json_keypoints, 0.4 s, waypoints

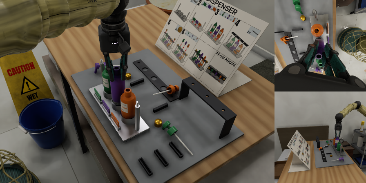R 709 -113 187, 0 0 -100, -99 16 0, 21. Camera 592 -684 653, 22 69 -69, 95 -30 0
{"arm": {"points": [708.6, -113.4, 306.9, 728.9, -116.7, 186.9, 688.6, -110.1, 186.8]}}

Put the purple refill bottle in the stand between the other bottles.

{"arm": {"points": [708.2, -113.4, 300.7, 718.3, -114.9, 180.7, 698.5, -111.8, 180.7]}}
